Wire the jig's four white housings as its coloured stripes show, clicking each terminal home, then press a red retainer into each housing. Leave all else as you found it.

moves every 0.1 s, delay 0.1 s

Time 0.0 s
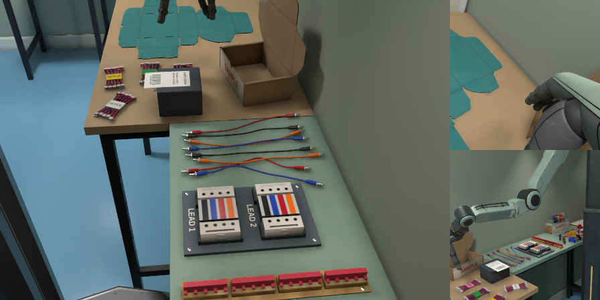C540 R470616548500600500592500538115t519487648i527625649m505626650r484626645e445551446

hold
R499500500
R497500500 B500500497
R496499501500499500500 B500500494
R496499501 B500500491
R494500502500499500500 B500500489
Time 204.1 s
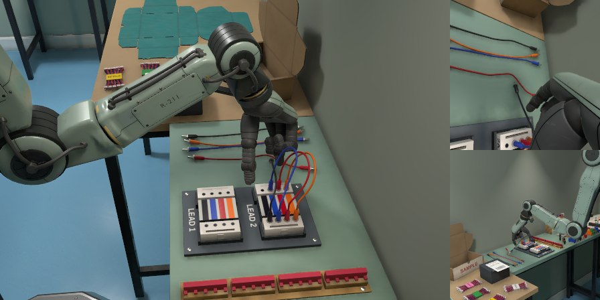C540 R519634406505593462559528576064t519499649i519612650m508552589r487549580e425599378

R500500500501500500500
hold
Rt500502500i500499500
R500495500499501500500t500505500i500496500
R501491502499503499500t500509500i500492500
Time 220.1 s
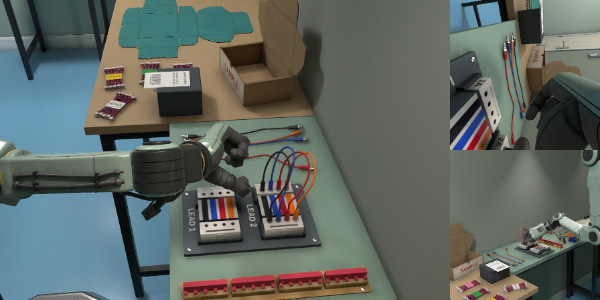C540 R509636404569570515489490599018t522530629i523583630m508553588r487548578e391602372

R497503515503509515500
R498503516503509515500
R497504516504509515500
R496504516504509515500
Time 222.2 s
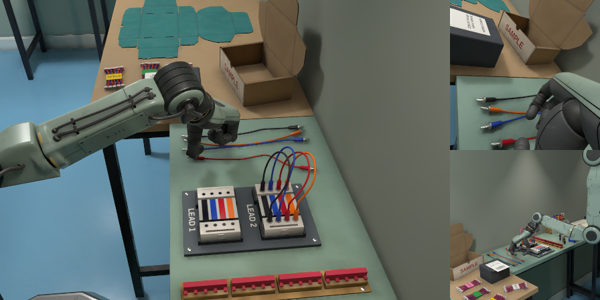C540 R490645433492599506560500580018t522530629i523583630m508552589r487548580e402602371

R504500500 B496500500
R506500501 B494500500
R508500501 B492500500
R510500501 B490500500
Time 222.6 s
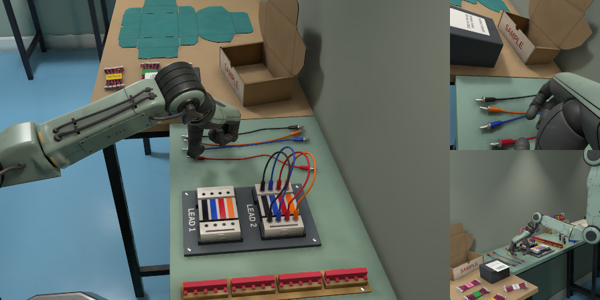C540 R490645434492599506560500580018t522530629i523583630m508552589r487548580e402602372

R511500501 B488500500
R512500501 B487500500
R514499501 B486500500
R515499501 B485500500
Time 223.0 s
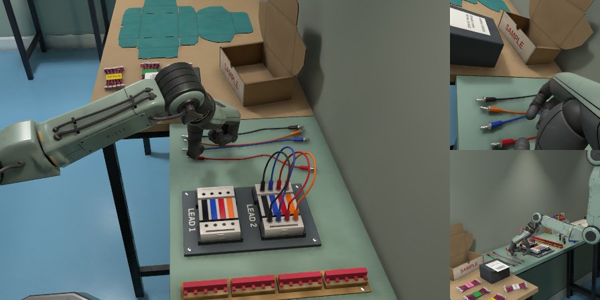C540 R490645434492599507560500580018t522530629i523583630m508552589r487548580e401602373

R515501501 B485500500
R515500501 B485500500
R515500501 B485500500
R515499501 B485500500
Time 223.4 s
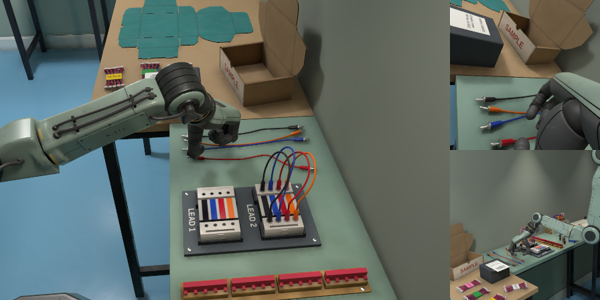C540 R490645433492599506560500580018t522530629i523583630m508552589r487548580e401602374

R514499501 B486500500
R514500501 B486500500
R513500501 B487500500
R511500501 B489500500
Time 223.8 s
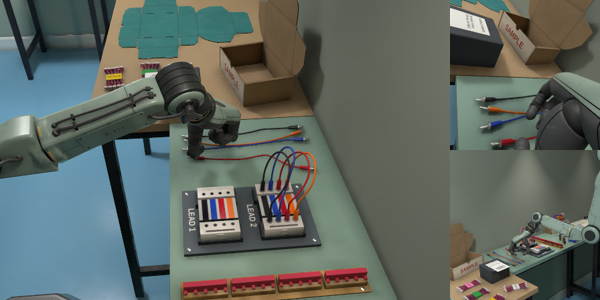C540 R490645433491599506560500580018t522530629i523583630m508552589r487548580e400601376

R509500501 B491500500
R507500501 B493500500
R505500501 B495500500
R503500501 B497500500
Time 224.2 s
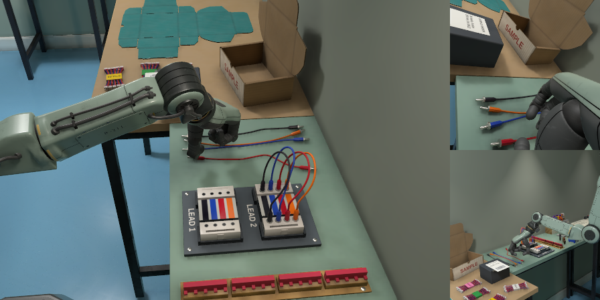C540 R490645433492599506560500580018t522530629i523583630m508552589r487548580e400600376

hold
hold
hold
R499500503502503503500
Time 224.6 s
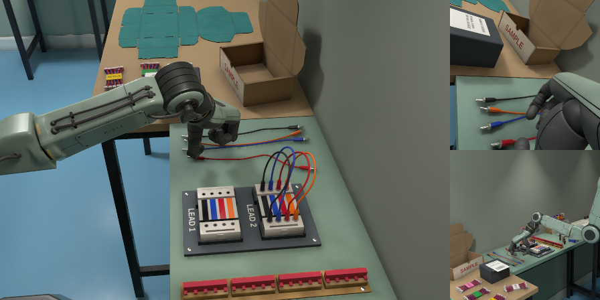C540 R490645434492599506560500580018t522530629i523583630m508552589r487548580e400600376

R497499506505505505500
R495499508507507507500
R494500508508509508500
R494498509509509509500
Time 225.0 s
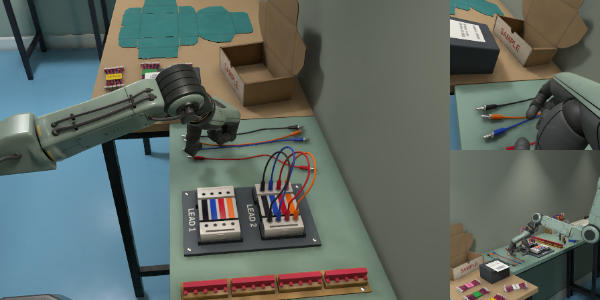C540 R488645437484597515567499574018t522530629i523583630m508552589r487548580e399600376

R494496509509509509500
R495503508507508508500
R496512506506506506500
R497512504504503503500
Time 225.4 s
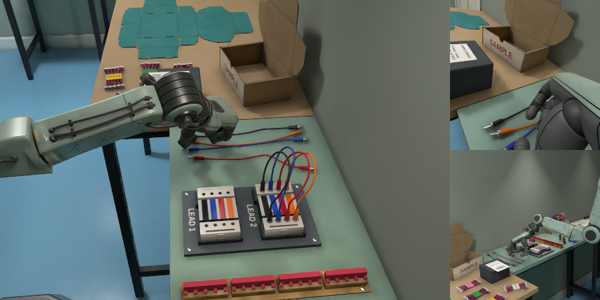C540 R485645441475592529576500565018t522530629i523583630m508552589r487548580e398600375

R499508502
R500504501500501500500
R500501500
hold
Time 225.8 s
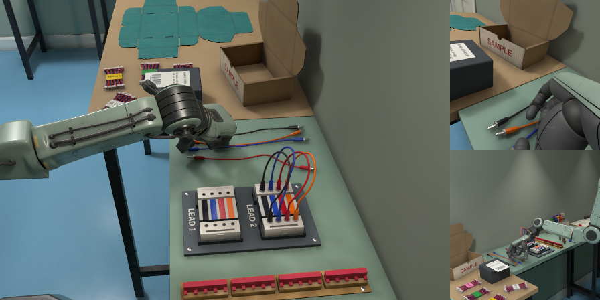C540 R485648442474591532577500563018t522530629i523583630m508552589r487548580e397600375

hold
hold
R499500502
R497501504
R497502504
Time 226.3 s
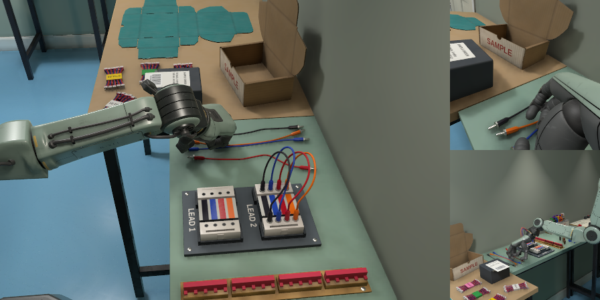C540 R484648443474591532578500563018t522530629i523583630m508552589r487548580e397600375

R497502504
R497502504
R497503504
R497503504
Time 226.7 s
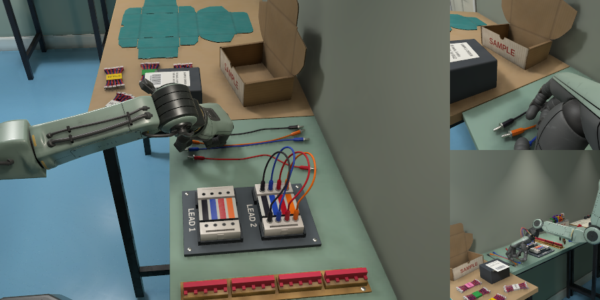C540 R483649445474591532578500563018t522530629i523583630m508552589r487548580e396600376

R497502505
R498502505
R498503503
R499505501500501500500
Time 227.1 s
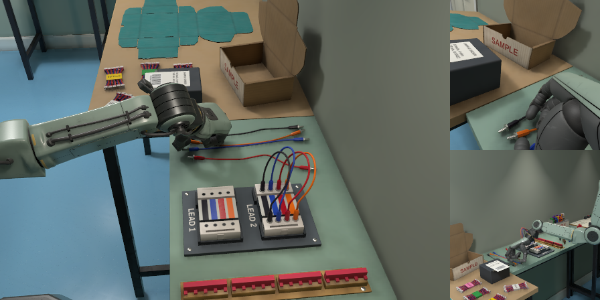C540 R482650447474591532578500563018t522530629i523583630m508552589r487548580e396600376

R500506500
R500505500
R500504500
R500504500
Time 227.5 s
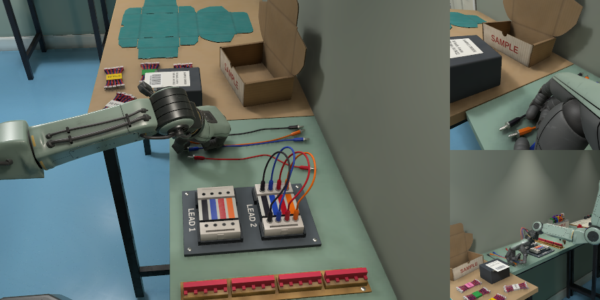C540 R482653447474591532578500562018t523530629i523583630m508552589r487548580e395600376

R500505500
R500505500
R500500500
hold
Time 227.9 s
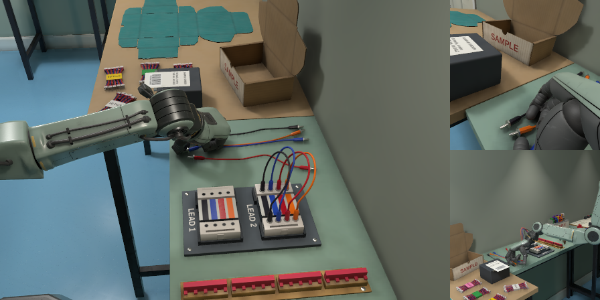C540 R482653447474591532578500562018t523530629i523583630m508552589r487548580e395600376

hold
hold
hold
hold
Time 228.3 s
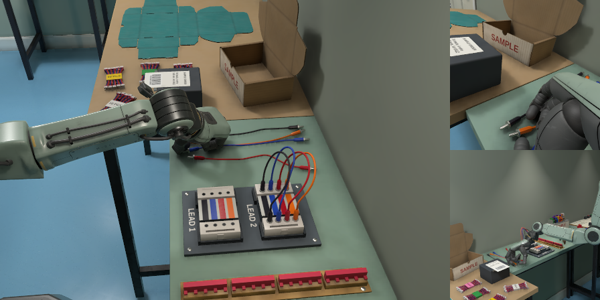C540 R482653447474591532578500562018t522530629i523583630m508552589r487548580e395601376

Rt500502500i500499500
Rt500505500i500496500
hold
Ri500496501
Rt500502500i501496501
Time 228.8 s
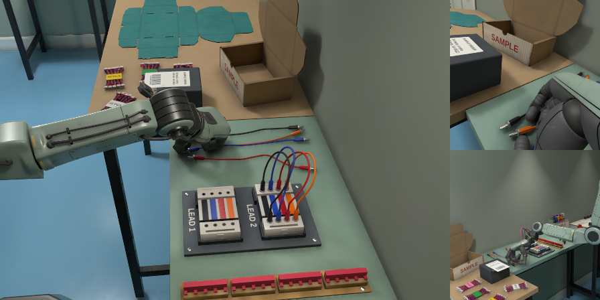C540 R482653447474591532578500562013t522534629i523580630m508552589r487548580e395601376

Ri501495500
Rt500502500i501494500
Rt500503500i500495500
Rt500503500i500495500
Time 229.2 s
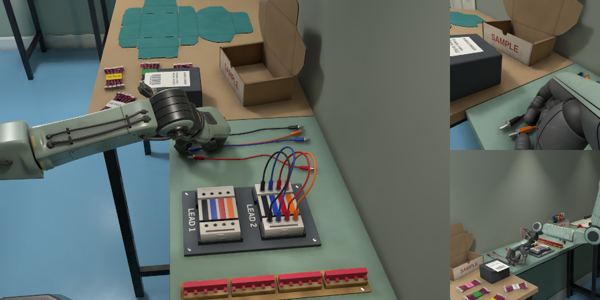C540 R482653447474591532578500562008t522536629i524574631m508552589r487548580e395601376

Rt500503500i501495500
Rt500503500i501495500
Rt500498500i500499500
Rt500500499i500499499m500500499r500500499
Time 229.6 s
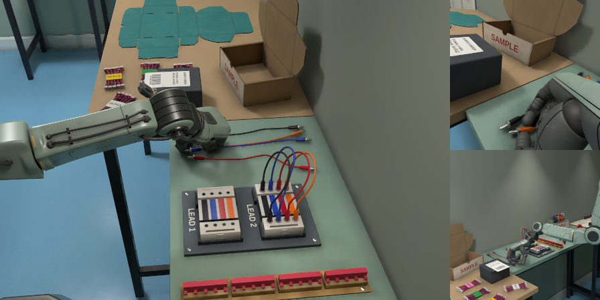C540 R482653447474591532578500562002t523539629i525568631m508552589r487548580e395601376

R500501500m500500496r500500497
Rt500503499i500497499r500500496
Rm500500496
R500501499t500503499m500500497r500501497
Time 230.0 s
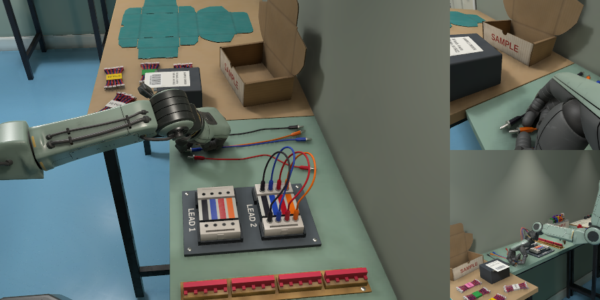C540 R482653447474591532578500562002t523538629i525568630m508553586r487548577e395601376

Rt500503499i500498499m500500497
Rr500501498
Ri500498500
hold
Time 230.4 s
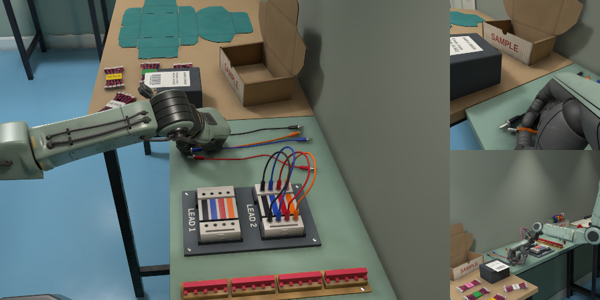C540 R482654447474591532578500562000t523541628i525565630m508553582r487549574e395601376

R500501500t500502500r500500499
hold
Rt500503499i500498499
Ri501497499m500500499
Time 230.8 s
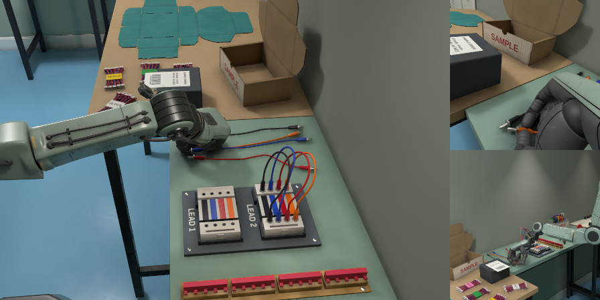C540 R482654447474591532578500562000t523541628i525565630m508552582r487549573e395600376

Rt500504499m500501498r500501498
Rt500504499i501496499m500501497
Rt500505498i500496498m500500497r500501497
R499500501t500506498i500495498m500500497r500501497
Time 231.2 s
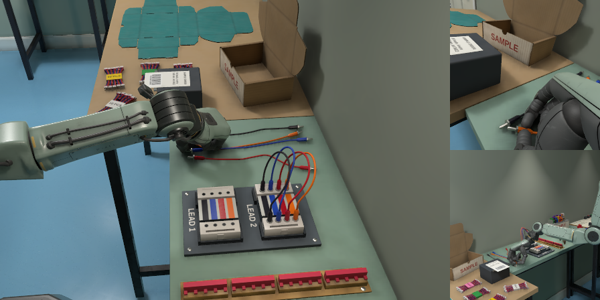C540 R482654447474591532578500562000t523542628i526564630m508553580r487550571e395600376

Rm500501497
R500501500t500505498i501496498r500501498
hold
hold
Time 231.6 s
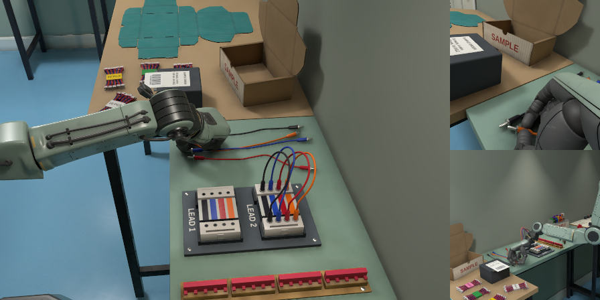C540 R482653447474591532578500563000t523542628i525564630m508554577r487551568e395601376

R500499500t500505498i501495498
R500495500
R500491500m500500499
R500487500t500503499i500497498m500499500r500500501
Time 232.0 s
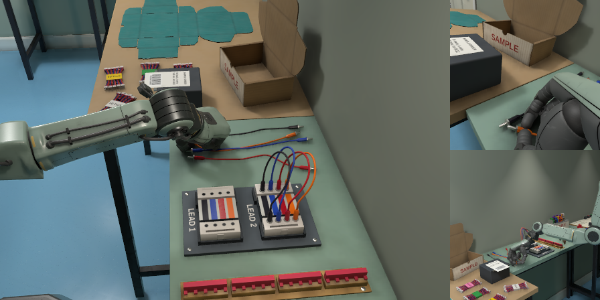C540 R482653447474591532578500563000t522542628i525564631m508554577r487552568e395601376

R500485500t500502499m500499502r500499502
R500486500m500499504r500499503
R501489501m500499504r500499503
R500493501
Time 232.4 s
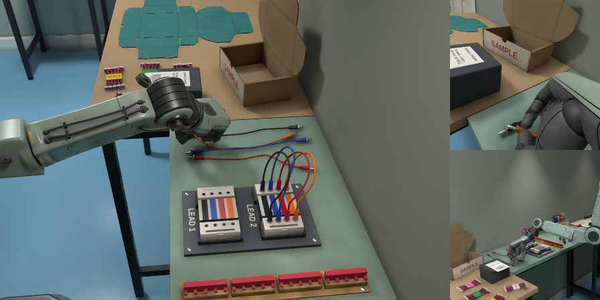C540 R482647447474591532578500562000t522542628i525564631m508553578r487551570e395601376

R500497500
hold
hold
Rm500500501r500499501
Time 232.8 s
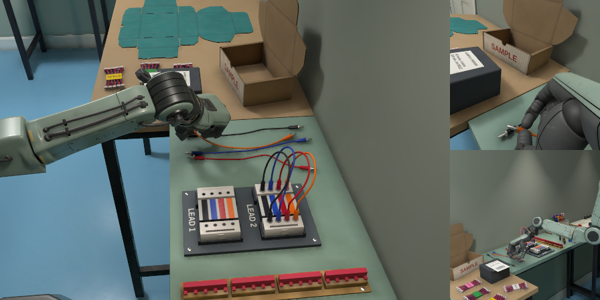C540 R482645447474591532578500562000t522542628i525564631m508552580r487550571e395600376

hold
R500499500t501503499
R503492501500498499500t501504499i501496498m500501499r500501499
R507484503499496497500m500501498r500501498
R510479504498495496500m500501497r500501497
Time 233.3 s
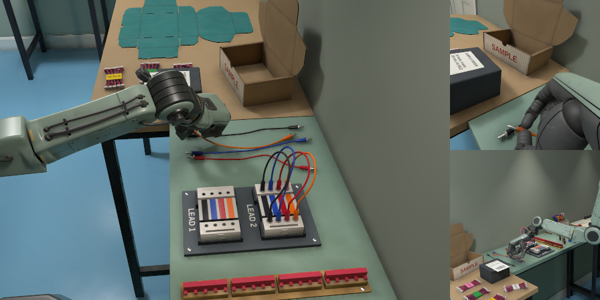C540 R482644447474591532577500563000t522542628i525564631m508553581r487550572e396600376

R513476505497494496500
R516473506497493496500m500500498
R519469508497492494500
R523466509496491493500
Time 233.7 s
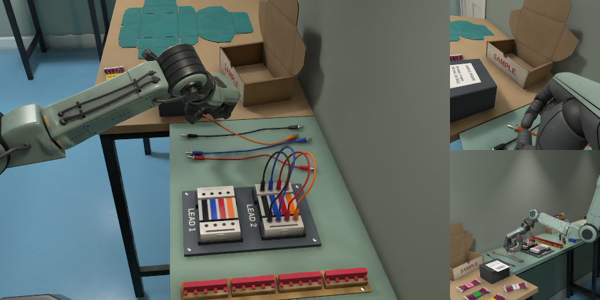C540 R488633449478594526571497570000t523543629i525564631m509554578r487551569e404598379

R526464510496490493500
R527465510496489492500
R527466510496489491500
R525467509496489491500i501495497m500500499r500501499
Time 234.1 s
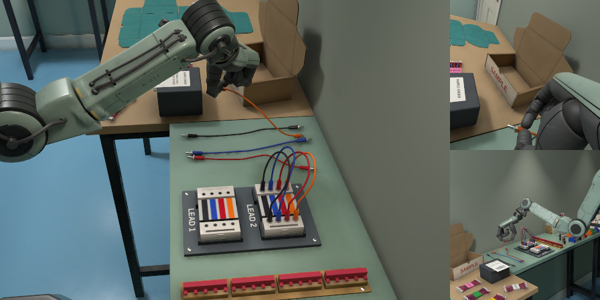C540 R501616453487598516557494582000t523542629i525564631m509553577r487551569e422591387

R522468507495488491500
R516470505495488490500t500505498
R510471502495488490500t501506497i501494496r500500499
R502473498495488490500t501505498m500501499
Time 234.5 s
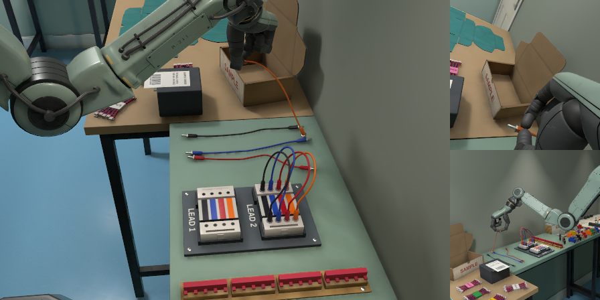C540 R510604456498600509542493590000t523542629i525564631m509553577r487552568e431585391

R495475495495488490500t500504498i500496497
R488479492495488491500
R484482490496489491500i501495497
R483487489496490492500t500505497i501494496
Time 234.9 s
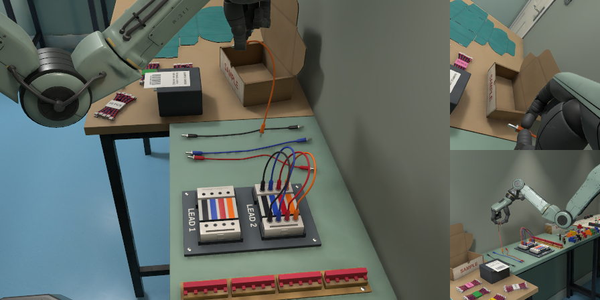C540 R508592453514599502521495598000t522542629i525564631m509554576r487551568e432583393

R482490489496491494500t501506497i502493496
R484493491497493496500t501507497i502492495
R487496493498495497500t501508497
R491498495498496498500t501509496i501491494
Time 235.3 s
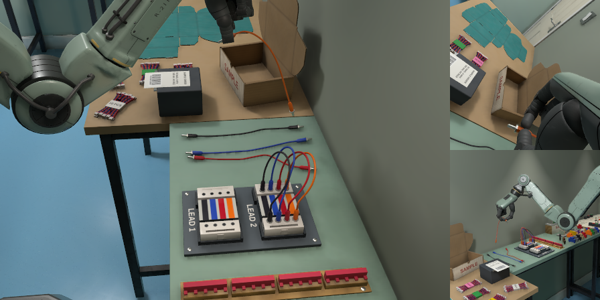C540 R502588449523597500510498600000t523542629i526564631m509554576r487551568e429585392

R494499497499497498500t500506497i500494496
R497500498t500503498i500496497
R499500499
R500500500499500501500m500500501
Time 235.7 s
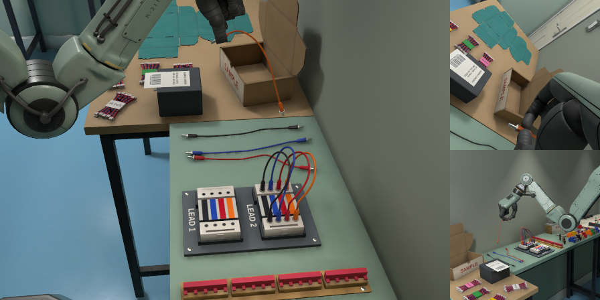C540 R499587447526596499505499600000t523542628i525564631m509554576r487551568e428587391

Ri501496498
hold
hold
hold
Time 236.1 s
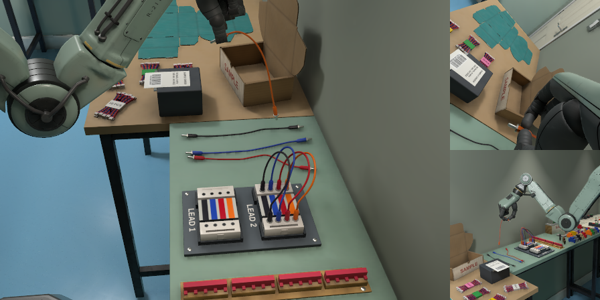C540 R499587447526597498505500600000t523542628i525563631m509554577r487551568e428586391

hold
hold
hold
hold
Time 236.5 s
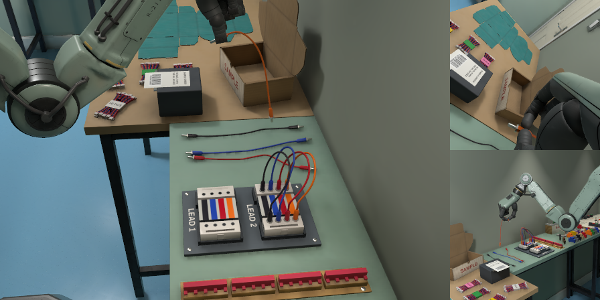C540 R499587447526597498505500600000t523542628i525563631m509554577r487551568e428586391

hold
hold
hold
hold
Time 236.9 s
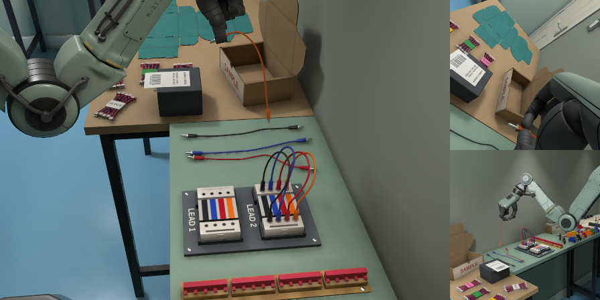C540 R499587447526597499505500600000t523542628i525563631m509554577r487551568e428586391

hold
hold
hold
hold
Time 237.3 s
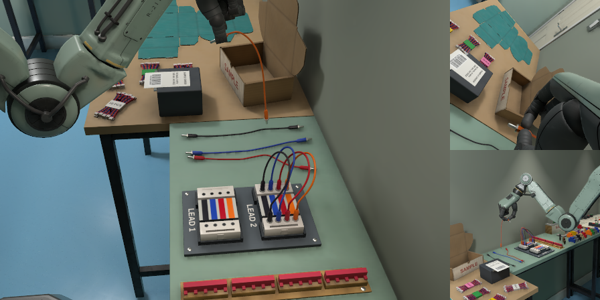C540 R499587447526597498505500600000t523542628i525563631m509554577r487551568e428586391

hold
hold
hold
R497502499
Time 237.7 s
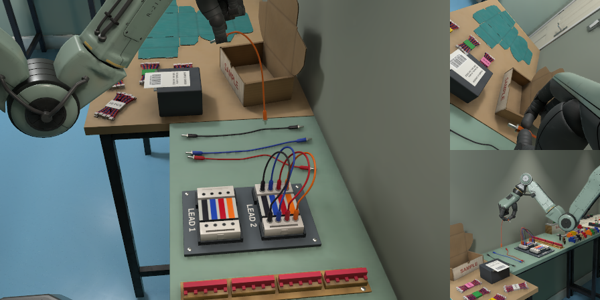C540 R499587447526597498505500600000t523542628i525563631m509554577r487551568e428586391

R495504498
R494506498
R494509498
R494512497
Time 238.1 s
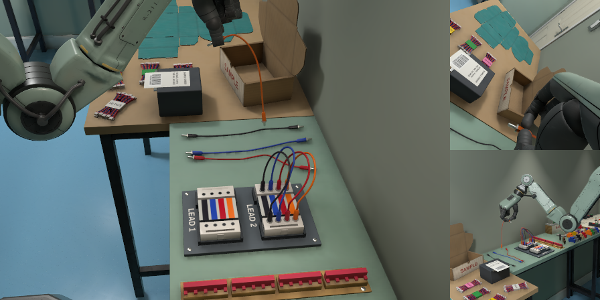C540 R497589446526597498505500600000t523542628i525563631m509554577r487551568e426588390

R494515497
R495517498
R495519498
R496520498
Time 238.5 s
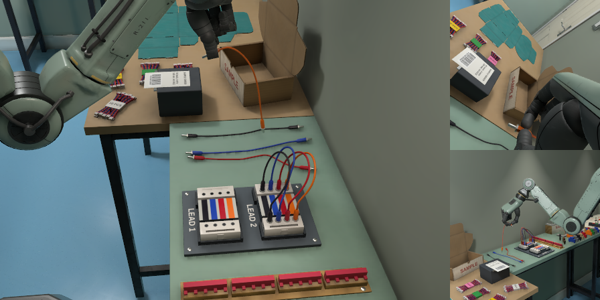C540 R495595445526597498505500600000t523542628i525563631m509554577r487551568e421591388

R496521498500500499500
R492522496501499496500
R486523492501497493500
R479523485501496490500
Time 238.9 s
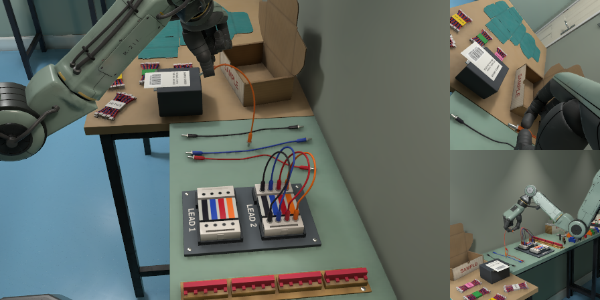C540 R492605444528596499505500600000t523542628i525563631m509554577r487551568e413595385

R475523478502495487500
R475521472502494486500t500504499
R478519467503494485500t501504499i501495497
R488520463503495484500t501505498i501494496
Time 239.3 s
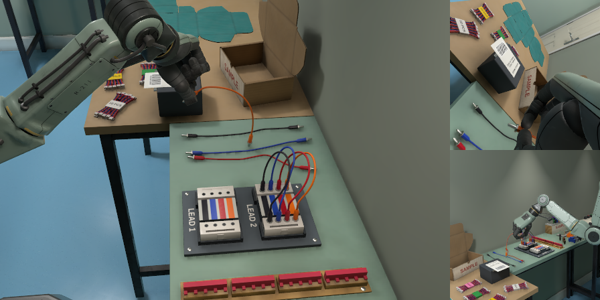C540 R483614435545589504497497600000t523542628i525563631m509554577r487551568e392601375

R501521461502495484500t501506498m500500499
R513520461501496485500t501507497i501493495
R523519462501497487500t501508497i502492495
R528519464501497487500
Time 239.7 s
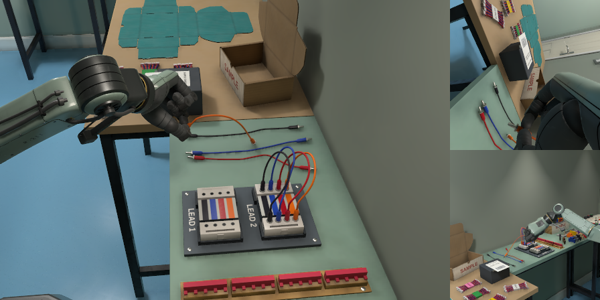C540 R483622418564575512488494599000t523542629i525563630m509554576r487551568e373602368

R529519466501497487500i501492495
R527519471501497489500
R524518477501498491500
R518514485500499493500
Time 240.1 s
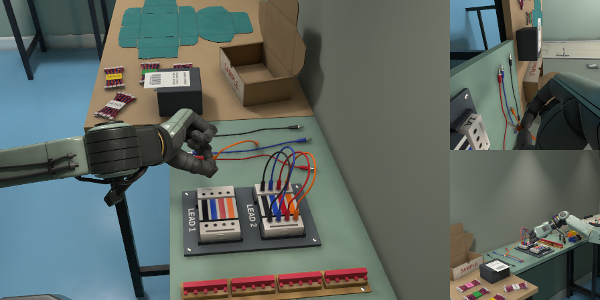C540 R498631403577561519481494598000t523543629i525563630m509554576r487551568e378602369

R511510492500499495500t501507497i502493496
R505505496t500506497i501494496
Rt500503499i501496498
R500500500
